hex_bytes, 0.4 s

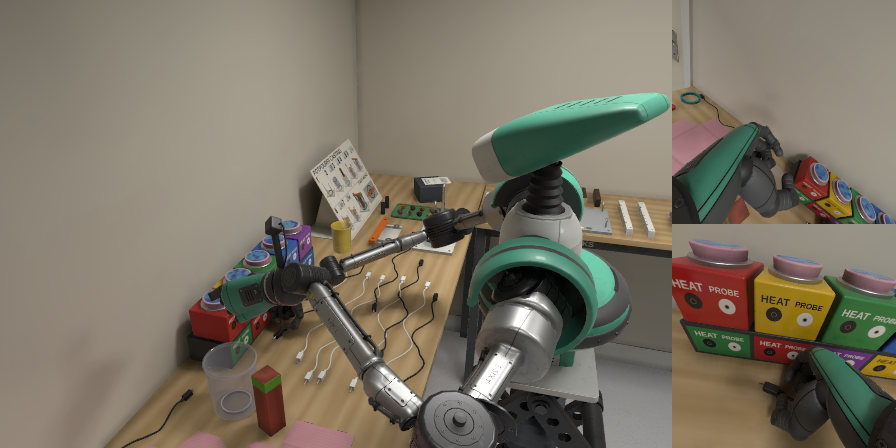R -182 877 1175, -26 90 -36, -82 -1 57, 8, tips 18 30 106, 18 63 107, 7 43 74, -10 40 66, -21 39 59. L -208 538 857, -22 46 86, 93 -17 33, 15, tips 18 -26 107, 17 -68 107, 6 -43 74, -10 -40 67, -21 -39 60. Base. Camera 895, -2 43 90, 100 4 0

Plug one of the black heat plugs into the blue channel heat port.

7CB7FC86E800800800E61800800800800800800800800800800800800800800800800800800800800800D7D800800800800800800800800800800800800800800800800800800
